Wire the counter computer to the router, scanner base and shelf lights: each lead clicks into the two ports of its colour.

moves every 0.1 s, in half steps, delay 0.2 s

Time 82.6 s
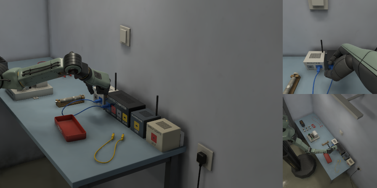C521 R452657659484583554596500529013t519534649i520579650m508553589r487549580e350632625

B500500494
B500500482
B500500469
R501500496 B500500459
B500500451
B500500446
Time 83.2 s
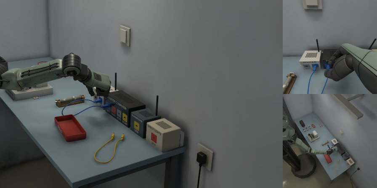C521 R453657651487583554597500524013t519534649i520579650m508553589r487549580e350632622

B500500442
B500500442
B500500445
B500500450
B500500457
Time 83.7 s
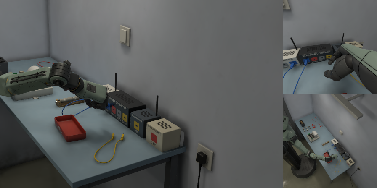C521 R455657616498583556600500503013t519534649i520579650m508553589r487549580e348632609

B500500468
B500500480
R501500502 B500500491
R501500504
hold
